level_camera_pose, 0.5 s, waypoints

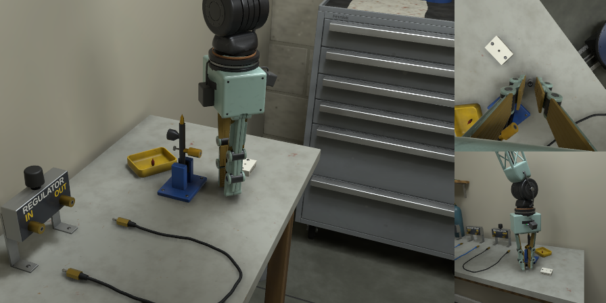R 22 575 927, 0 100 0, 33 0 -94, 24. Camera 606, 1 48 88, 100 -3 0
R506644482500600500533500406024

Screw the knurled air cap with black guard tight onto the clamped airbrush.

R506646482500600500533500406000
